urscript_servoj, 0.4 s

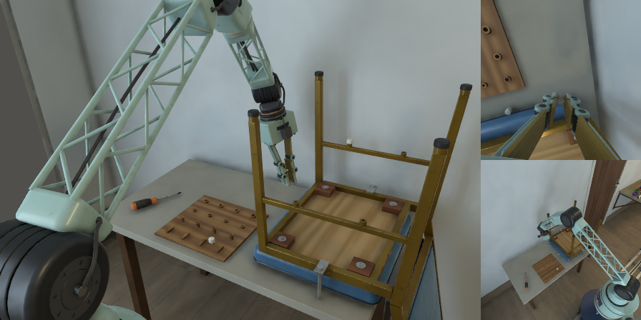R joints 38 55 84 -19 39 -45, 712 -623 115, -8 -20 -98, 37 -92 15, 18. Torso joints 46. Base. Camera -447 -189 803, 87 -20 -44, -25 -97 -6
servoj([0.6659, 0.9607, 1.4603, -0.3263, 0.6888, -0.7856])
rq_move(230)
set_torso([0.046])
set_base([0.000, 0.000, 0.0000])

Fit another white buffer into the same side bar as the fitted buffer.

servoj([0.7050, 0.8643, 1.5955, -0.2688, 0.6562, -0.2988])
rq_move(255)
